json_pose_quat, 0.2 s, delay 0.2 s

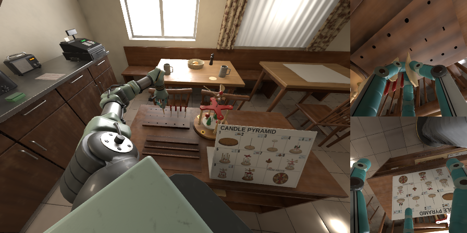R 403 -204 391, 0 0 -100, 0 100 0, 142, tips 0 -82 147, 71 41 147, -71 41 147. L 451 603 130, 4 -1 -100, -61 79 -3, 0, tips 0 10 146, 6 -5 146, -6 -5 145. Base. Head 48 44. Camera 81 62 668, 48 53 -70, 74 -67 0
{"right": {"position": [0.403, -0.204, 0.391], "rotation": [0.001, 0.000, -1.000, 0.000], "gripper": 0.142, "thumb": [0.000, -0.082, 0.147], "index": [0.071, 0.041, 0.147], "middle": [-0.071, 0.041, 0.147]}, "left": {"position": [0.451, 0.603, 0.130], "rotation": [0.018, -0.322, 0.946, -0.012], "gripper": 0.000, "thumb": [0.000, 0.010, 0.146], "index": [0.006, -0.005, 0.146], "middle": [-0.006, -0.005, 0.145]}, "base": [0.000, 0.000, 0.000], "head": [0.834, 0.775]}

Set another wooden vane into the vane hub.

{"right": {"position": [0.402, -0.204, 0.391], "rotation": [0.002, 0.000, -1.000, 0.000]}, "left": {"position": [0.440, 0.569, 0.154], "rotation": [0.084, -0.186, 0.976, -0.072], "thumb": [0.000, 0.001, 0.142], "index": [-0.005, 0.003, 0.139], "middle": [0.004, 0.002, 0.139]}}
